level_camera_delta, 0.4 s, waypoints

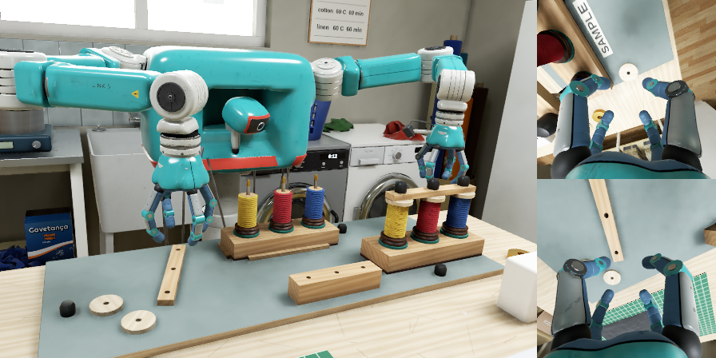R -126 281 641, 0 100 1, 62 1 -79, 60, tips 0 -37 123, 37 0 123, 0 37 123, -36 0 123. L 416 267 984, -1 100 1, -69 -1 72, 60, tips 0 37 123, 37 0 123, 0 -36 123, -37 0 123. Base. Camera 422, 1 28 96, 100 -5 0

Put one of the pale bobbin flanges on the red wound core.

R450575430500512500499t500500500i500500500m500500500r500500500 L500500500500500500501t500499500i500500500m500500500r500500500 B500500500
